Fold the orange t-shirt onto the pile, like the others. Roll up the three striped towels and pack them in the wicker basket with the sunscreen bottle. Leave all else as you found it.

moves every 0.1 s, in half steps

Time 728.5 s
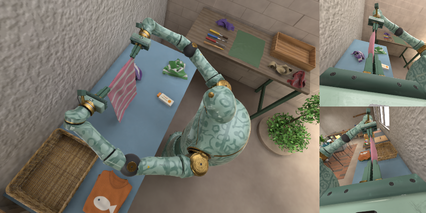C564 R479668403459526413410500543004e569677435 L454669350541526587590500457004e487677263

B508522500
B512531499
B515537499
B515537499
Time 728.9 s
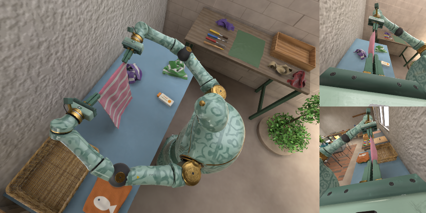C564 R467669392459526413410500543004e559677426 L442669339542526587590500457004e477677253

B513533499
B509524500
B505513500
hold
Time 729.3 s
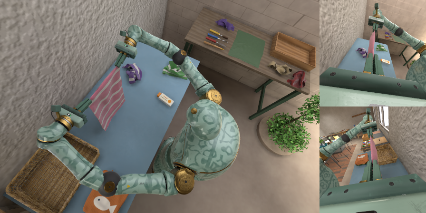C564 R460669385459527413410500543004e551677418 L435669332542526587590500457004e469677246

L506498504
hold
hold
hold
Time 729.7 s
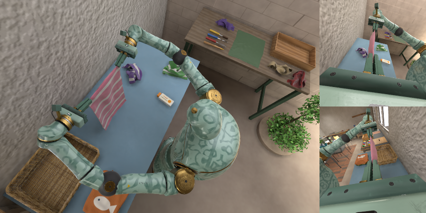C564 R460669385459526413410500543004e551677418 L435669333542526587590500457004e469677245

hold
hold
hold
hold
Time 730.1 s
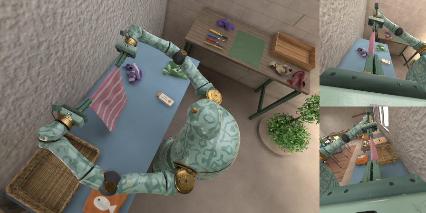C564 R461669386459526413410500543004e551677418 L435669333542526587590500457004e469677246

hold
hold
hold
hold
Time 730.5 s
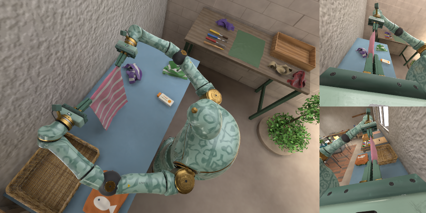C564 R461669386459526413410500543004e551677418 L435669333542526587590500457004e469677246

hold
hold
hold
hold
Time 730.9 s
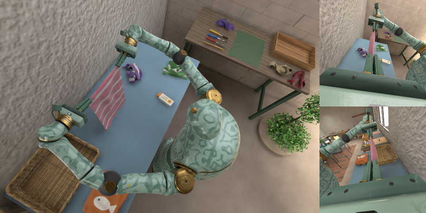C564 R461669386459526413410500543004e551677418 L435669333542526587590500457004e469677246

hold
hold
hold
hold
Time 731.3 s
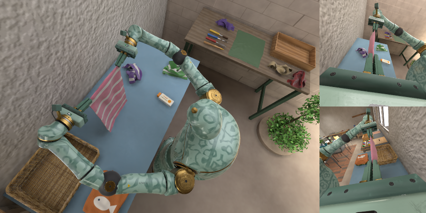C564 R461669386459526413410500543004e551677418 L435669333542526587590500457004e469677246

hold
hold
hold
hold
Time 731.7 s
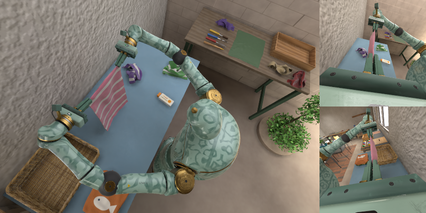C564 R461669386459526413410500543004e551677418 L435669333542526587590500457004e469677246

hold
hold
hold
hold
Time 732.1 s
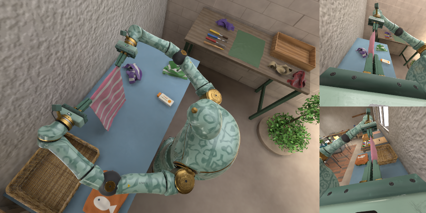C564 R461669386459526413410500543004e551677418 L435669333542526587590500457004e469677246

hold
hold
hold
hold
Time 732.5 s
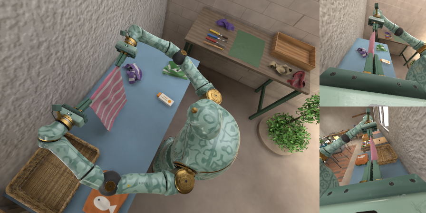C564 R461669386459526413410500543004e551677418 L435669333542526587590500457004e469677246

hold
hold
hold
hold
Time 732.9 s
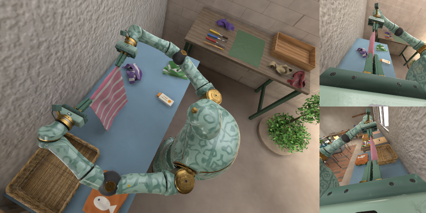C564 R461669386459526413410500543004e551677418 L435669333542526587590500457004e469677246

hold
hold
hold
hold
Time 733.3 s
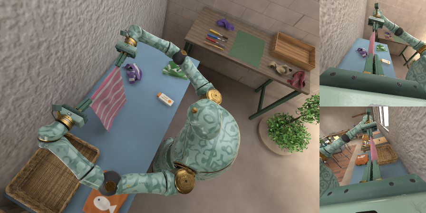C564 R461669386459526413410500543004e551677418 L435669333542526587590500457004e469677246

hold
hold
hold
hold
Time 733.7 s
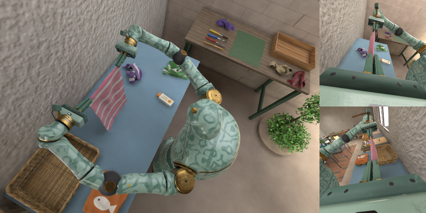C564 R461669386459526413410500543004e551677418 L435669333542526587590500457004e469677246

hold
hold
hold
hold
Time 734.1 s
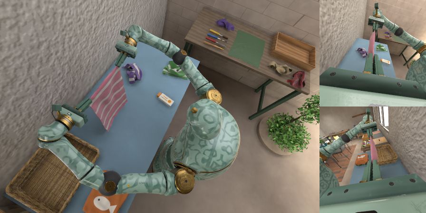C564 R461669386459526413410500543004e551677418 L435669333542526587590500457004e469677246

R488506502 L488506502
R474514504 L474514504
R466520506 L468520506
R468518508 L468518506
